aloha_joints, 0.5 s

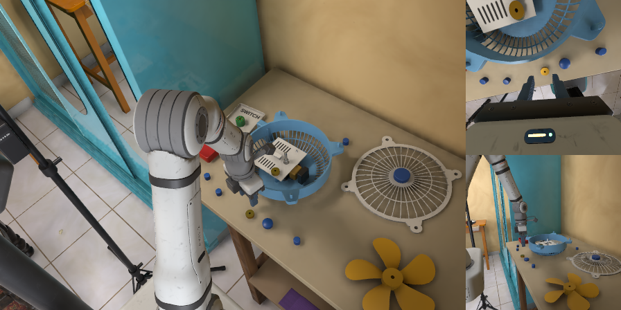R joints -29 23 130 0 26 39, 406 193 90, 1 1 -100, -17 -99 -1, 37. Torso joints 521. Camera 20 -334 1095, 36 51 -78, 68 -72 -16
[-0.508, 0.400, 2.267, 0.002, 0.462, 0.672, 0.34, 0.521]

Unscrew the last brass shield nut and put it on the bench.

[-0.459, 0.417, 2.077, 0.000, 0.637, 1.469, 0.34, 0.521]
